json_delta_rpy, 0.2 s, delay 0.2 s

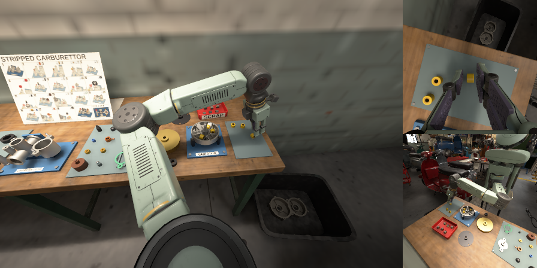R 650 -277 58, 9 -32 -94, -97 -26 0, 24. Base. Head -5 46. Camera 236 -7 483, 69 -6 -72, -9 -100 0

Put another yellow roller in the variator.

{"arm": {"position": {"x": -0.3, "y": 0.1, "z": -5.6}, "rotation": {"roll": 0.0, "pitch": -0.1, "yaw": -0.2}}}
